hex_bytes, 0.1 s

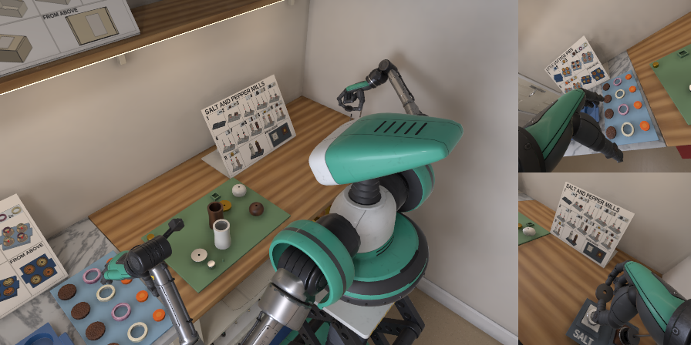R 374 838 1373, -18 93 -31, -87 0 50, 18, tips 18 23 106, 17 68 107, 6 45 63, -10 43 56, -22 42 51. L -296 798 521, 0 100 0, 88 0 -47, 96, tips 15 12 123, 21 -106 124, 4 -106 125, -13 -107 122, -28 -104 102. Base. Camera 1037, 0 65 76, 100 0 0

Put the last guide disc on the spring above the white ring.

77D7CA81B7EE800835F76800800800800800800800800800800800800800800800800800800800800800000800800800800800800800800800800800800800800800800800800
